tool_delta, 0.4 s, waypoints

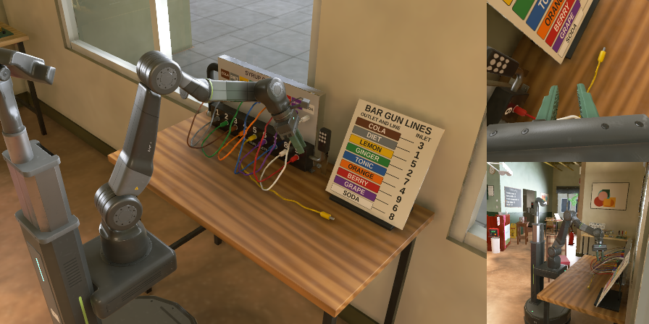R 188 868 1380, 48 87 -11, -24 1 -97, 27. Base. Camera 1061, 0 56 83, 100 0 0

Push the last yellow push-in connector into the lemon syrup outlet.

R530593633476501542500 B500500500
